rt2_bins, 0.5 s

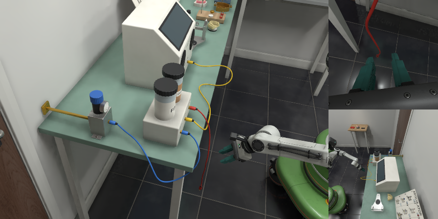R 743 29 683, 52 -32 -79, -17 -95 27, 34. Base. Camera 1211 721 1644, -20 -72 -67, -97 23 4

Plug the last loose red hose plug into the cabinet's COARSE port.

0 125 134 103 97 169 176 164 128 128 128
